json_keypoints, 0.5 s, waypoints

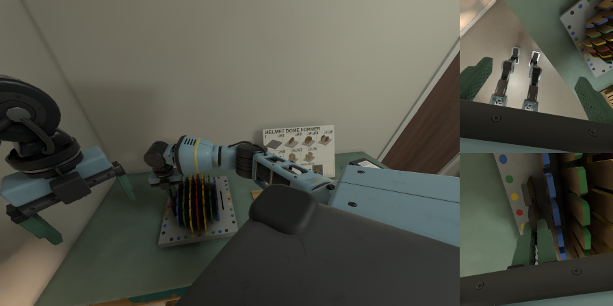R 586 -234 121, 5 -4 -100, -63 -77 0, 5. L 431 -31 358, 0 0 -100, 0 -100 0, 110. Base. Head -49 34. Camera 116 -66 624, 54 -62 -56, -75 -66 0
{"right": {"points": [579.2, -229.2, 241.1, 593.6, -224.7, 121.4, 577.8, -244.1, 121.3]}, "left": {"points": [430.8, -30.8, 477.8, 430.9, -95.9, 357.8, 430.8, 34.1, 357.8]}, "base": [0.0, 0.0, 0.000], "head": [-0.851, 0.600]}

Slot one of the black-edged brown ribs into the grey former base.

{"right": {"points": [574.6, -226.1, 234.2, 587.3, -222.9, 114.5, 574.4, -238.7, 114.4]}, "left": {"points": [430.8, -31.1, 477.7, 431.0, -96.1, 357.7, 430.9, 33.9, 357.7]}, "base": [-0.2, 0.0, 0.000]}
